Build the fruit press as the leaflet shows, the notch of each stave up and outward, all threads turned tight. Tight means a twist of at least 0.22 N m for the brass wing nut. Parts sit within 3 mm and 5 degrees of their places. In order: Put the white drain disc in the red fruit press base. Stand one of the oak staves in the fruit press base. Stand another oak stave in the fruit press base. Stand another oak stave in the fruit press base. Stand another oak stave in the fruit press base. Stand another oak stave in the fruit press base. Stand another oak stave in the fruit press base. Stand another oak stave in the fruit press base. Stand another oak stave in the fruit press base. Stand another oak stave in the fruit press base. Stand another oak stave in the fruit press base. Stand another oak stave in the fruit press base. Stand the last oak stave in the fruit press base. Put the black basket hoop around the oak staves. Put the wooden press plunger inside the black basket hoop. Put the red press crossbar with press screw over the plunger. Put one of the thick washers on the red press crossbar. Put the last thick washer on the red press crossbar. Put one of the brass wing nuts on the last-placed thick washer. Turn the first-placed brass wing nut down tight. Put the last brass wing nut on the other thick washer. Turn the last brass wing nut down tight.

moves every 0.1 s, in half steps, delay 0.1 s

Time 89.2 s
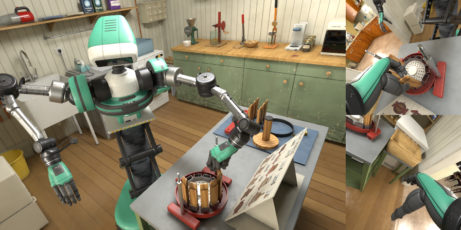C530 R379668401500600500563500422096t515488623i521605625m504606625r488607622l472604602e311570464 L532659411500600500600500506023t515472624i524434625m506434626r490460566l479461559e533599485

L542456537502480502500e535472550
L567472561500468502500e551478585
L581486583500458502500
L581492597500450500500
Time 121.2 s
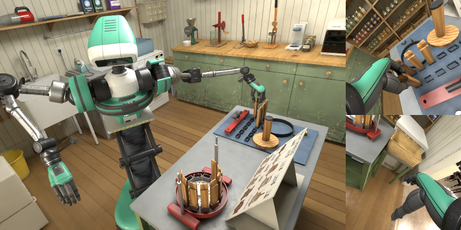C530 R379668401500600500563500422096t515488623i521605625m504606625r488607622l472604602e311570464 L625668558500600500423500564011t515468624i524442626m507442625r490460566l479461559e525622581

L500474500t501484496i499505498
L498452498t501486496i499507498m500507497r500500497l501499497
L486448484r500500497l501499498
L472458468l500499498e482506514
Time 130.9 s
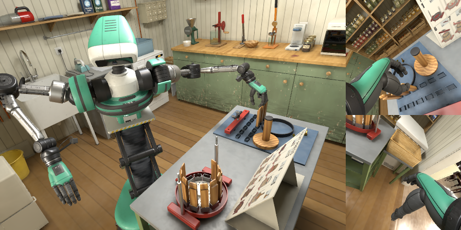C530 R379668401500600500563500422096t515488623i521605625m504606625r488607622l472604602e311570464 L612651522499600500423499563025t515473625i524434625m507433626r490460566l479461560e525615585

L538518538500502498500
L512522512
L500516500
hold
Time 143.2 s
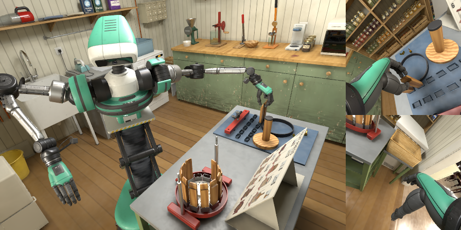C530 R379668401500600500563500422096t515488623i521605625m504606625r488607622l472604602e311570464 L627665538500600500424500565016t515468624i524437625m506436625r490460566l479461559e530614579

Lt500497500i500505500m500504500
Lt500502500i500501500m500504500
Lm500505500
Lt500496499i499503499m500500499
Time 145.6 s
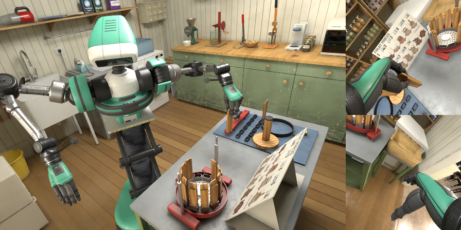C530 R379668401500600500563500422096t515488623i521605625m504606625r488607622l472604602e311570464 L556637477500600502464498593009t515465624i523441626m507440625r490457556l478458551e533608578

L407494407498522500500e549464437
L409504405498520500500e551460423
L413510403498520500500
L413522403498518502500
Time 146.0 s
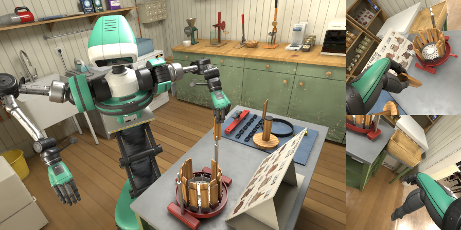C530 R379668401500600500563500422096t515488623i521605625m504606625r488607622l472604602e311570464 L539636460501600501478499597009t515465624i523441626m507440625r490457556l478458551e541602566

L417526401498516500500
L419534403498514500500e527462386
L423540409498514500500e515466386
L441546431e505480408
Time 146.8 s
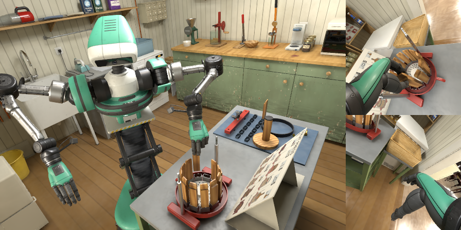C530 R379668401500600500563500422096t515488623i521605625m504606625r488607622l472604602e311570464 L510652428500600501494500600009t515465624i523441626m507440625r490457556l478458551e549591527

L502510502
L500504502
L500502500
hold
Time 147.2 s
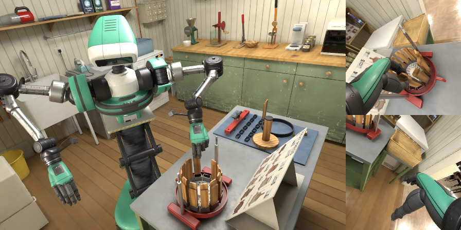C530 R379668401500600500563500422096t515488623i521605625m504606625r488607622l472604602e311570464 L510655428500600500494500600009t516465625i523441626m506441625r490457556l478458551e549592527

hold
hold
L500506504
L498512506
L500514504
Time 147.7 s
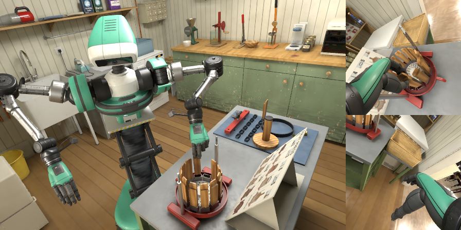C530 R379668401500600500563500422096t515488623i521605625m504606625r488607622l472604602e311570464 L510656428500600500494500600009t516465625i523441626m506441625r490457556l478458551e549592527

L502510500
L502510498
L500510498
L500512500
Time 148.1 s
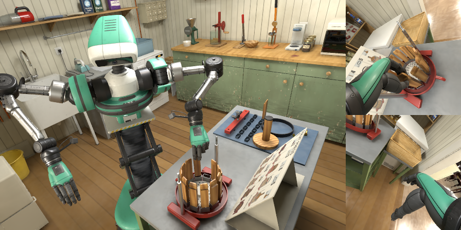C530 R379668401500600500563500422096t515488623i521605625m504606625r488607622l472604602e311570464 L511659429500600500494500600009t516465625i523441626m506441625r490457556l478458551e549593527

L500512500
hold
L500502500
hold
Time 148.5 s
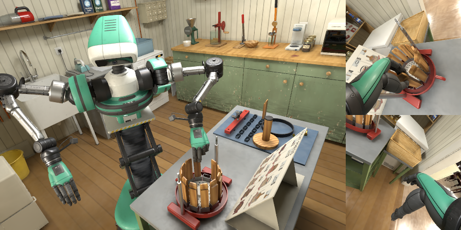C530 R379668401500600500563500422096t515488623i521605625m504606625r488607622l472604602e311570464 L511661429500600500494500600009t516465625i523441626m506441625r490457556l478458551e549594527

hold
L500512500
L500524500
L500524502
L500516502t501490497i500506498m500504499
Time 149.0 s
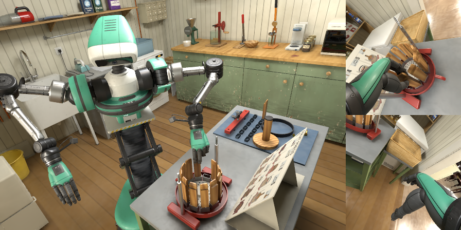C530 R379668401500600500563500422096t515488623i521605625m504606625r488607622l472604602e311570464 L511664429500600500494500600009t516465625i523441626m506441625r490457556l478458551e549594526

Lt500497499i500502499m500501499
Lt500501500i500499500m500499500
Lt500501500i499499500m500499500
Lt500502500i499498500m500498500
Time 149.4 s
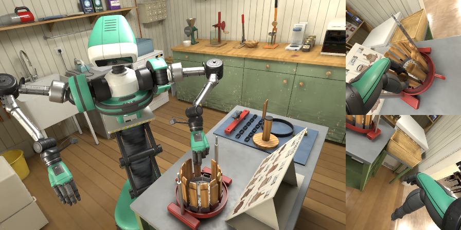C530 R379668401500600500563500422096t515488623i521605625m504606625r488607622l472604602e311570464 L511666429500600500494500600011t515467625i524440626m506440625r490457556l478458551e549595526

Lt500502500i500497500m500498500
L500500500t500506500i500494500m500494500r500501501l500501501
Lt500505500m500496500r500501502l500502504
Lm500497500r500502506l500501503
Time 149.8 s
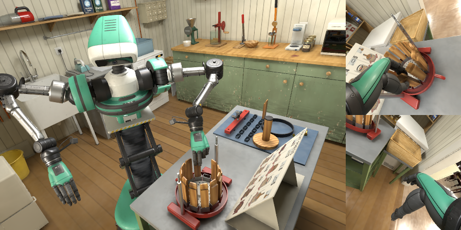C530 R379668401500600500563500422096t515488623i521605625m504606625r488607622l472604602e311570464 L511666429500600500494500600018t515470625i523437626m506437625r490457556l478459551e549595526

Lt500501500r500501504l501501505
Lr500503504
Lr500502503l501501504
L500494500r500501503l500500502
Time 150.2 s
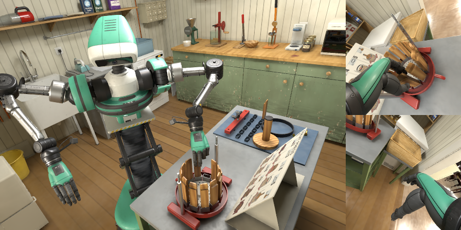C530 R379668401500600500563500422096t515488623i521605625m504606625r488607622l472604602e311570464 L511666429500600500494500600024t515473625i523433626m506434625r490460562l479461557e549595526

L500470500l500500502
L500444500
L504422506r500499501
L510414518r500499501
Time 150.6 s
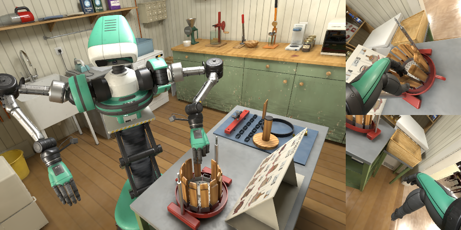C530 R379668401500600500563500422096t515488623i521605625m504606625r488607622l472604602e311570464 L511660429500600499494501600025t515473625i523433626m506434625r490461565l478461559e549594527

L530420540r500499501
L551436563
L567454583
L577470595
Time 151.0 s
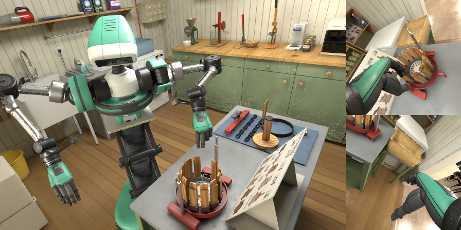C530 R379668401500600500563500422096t515488623i521605625m504606625r488607622l472604602e311570464 L517644436500600499494501600025t515473625i523433626m506434625r490460566l479461560e549593540

L581482599502500500500
L581492599502496500500e453546605
L583498599502490498500e449550593
L583502599504486496500e445546585
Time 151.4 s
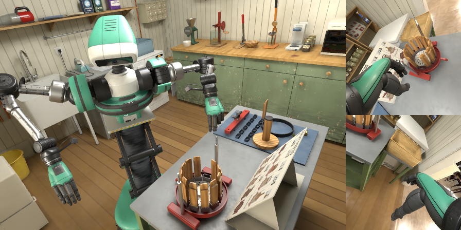C530 R379668401500600500563500422096t515488623i521605625m504606625r488607622l472604602e311570464 L534639457501600499493501600025t515473625i523433626m506434625r490460566l479461560e542601565

L587506599504484494500e443538573
L589508595504480492500e445534561
L589514593504478492500e447526553
L591518589504478490500e452522541
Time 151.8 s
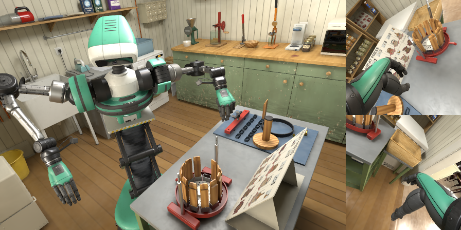C530 R379668401500600500563500422096t515488623i521605625m504606625r488607622l472604602e311570464 L555640480506600501479500598025t515473625i523433626m506434625r490460566l479461560e527611583

L595524585504476490500e460518530
L595528579504474490500e468510524
L597530579506474490500e478504516
L597526579506474490500e486500510
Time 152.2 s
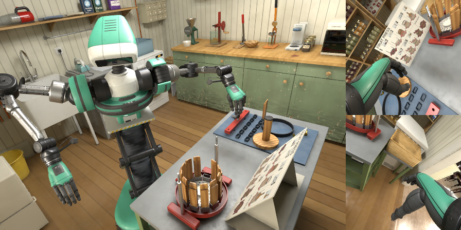C530 R379668401500600500563500422096t515488623i521605625m504606625r488607622l472604602e311570464 L575645497512599505462500592025t515473625i523433626m506434625r490460566l479461560e520614589

L597522579506474490500e490500508
L597518581504474490500e496502502
L595514581504474490500e502500498
L595510581506476490500e510494494
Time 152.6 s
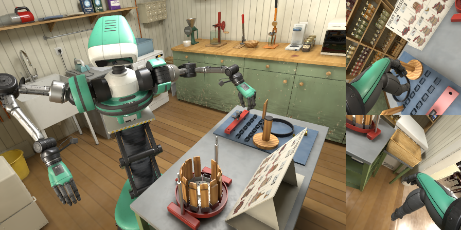C530 R379668401500600500563500422096t515488623i521605625m504606625r488607622l472604602e311570464 L596649515516598511445500583025t515473625i523433626m506434625r490460566l479461560e519614590

L597508581506476492500e516494490
L597508583506478492500e520496486
L597508583506480492500e524494482
L595506581506480492500e532490476
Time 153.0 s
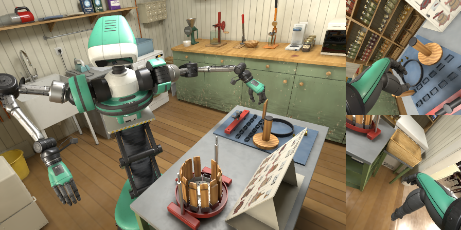C530 R379668401500600500563500422096t515488623i521605625m504606625r488607622l472604602e311570464 L615651530519597517433500574025t515473625i523433626m506434625r490460566l479461560e522613588

L589504575506484494500e534486472
L577506563504488496500e532488470
L546512535502492496500
L516520512
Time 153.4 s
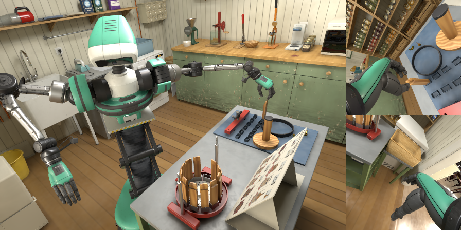C530 R380668401500600500563500422096t515488623i521605625m504606625r488607622l472604602e311570464 L635653548519595523424500565025t515473625i523433626m506434625r490460566l479461560e529611581

L502514500
hold
hold
hold
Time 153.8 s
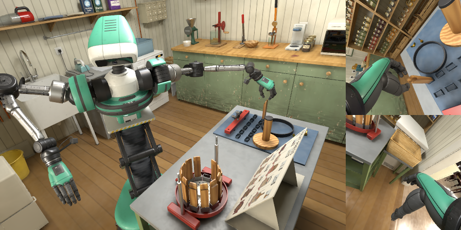C530 R379668401500600500563500422096t515488623i521605625m504606625r488607622l472604602e311570464 L635655549520595523424500565025t515473625i523433626m506434625r490460566l479461560e529611581

hold
hold
L500526496502502500500
L500552496t500496500i500504500m500502501
L500560498t500494500i500506500m500505501
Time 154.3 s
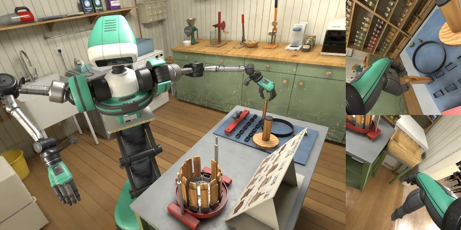C530 R379668401500600500563500422096t515488623i521605625m504606625r488607622l472604602e311570464 L635661548520595524424500565023t515472625i523434626m506434625r490460566l479461560e530611581

L500552500t500494500i500506500m500505500
L500532500t500494500i500506500m500506500
Lt500495500i500506500m500506500
Lt500499499i500502499m500506499
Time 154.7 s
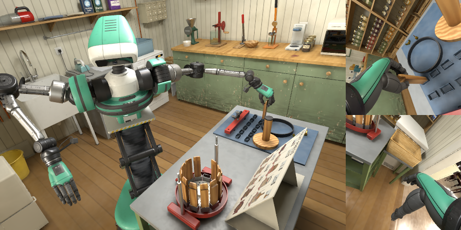C530 R379668401500600500563500422096t515488623i521605625m504606625r488607622l472604602e311570464 L636668548520595524424500565011t515467625i524441626m506440626r490460566l479461560e530612580

Lt500494498i500503498m500502498
Lt501488496i499504498m500503497r500500498l500500498
L500496500t501483495i499506498m499504497r500500497l501500497
L500472500t502485495i499507498m499506497
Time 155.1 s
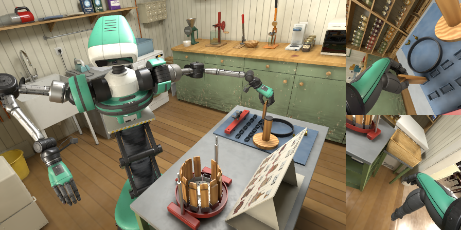C530 R380668401500600500563500422096t515488623i521605625m504606625r488607622l472604602e311570464 L636668548520595524424500565010t515466624i524441625m507441625r490460564l479461558e530612580

L498452498r500500497l501499497
L484452488500502500500r500500497e490504510
L468466474500504500500t501487496l500500498
L443476451502516502500r500500497l500500498
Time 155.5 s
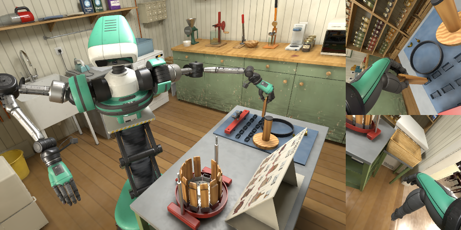C530 R379668401500600500563500422096t515488623i521605625m504606625r488607622l472604602e311570464 L633660546521595524425500566009t515465624i524441626m506441625r490460561l479460555e529611582

L419478431504528504500
L405478421504540504500t502487496r500499497l500499498e468508526
L399478417504548506500e474506520
L399478415506554506500e484502512
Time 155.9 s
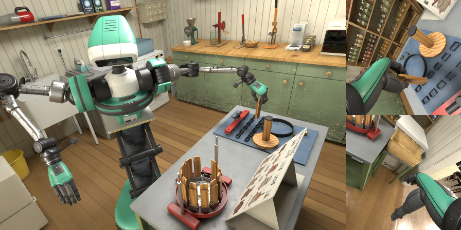C530 R379668401500600500563500422096t515488623i521605625m504606625r488607622l472604602e311570464 L616655532524595521442497581009t515465624i524441626m506441625r490459558l479459553e522612587

L399478413510558506500r499499499l500499498e494496506
L397482413510562506500e502494500
L397484411510564506500e508494496
L399482411508562504500m500506498r500499499e516496488
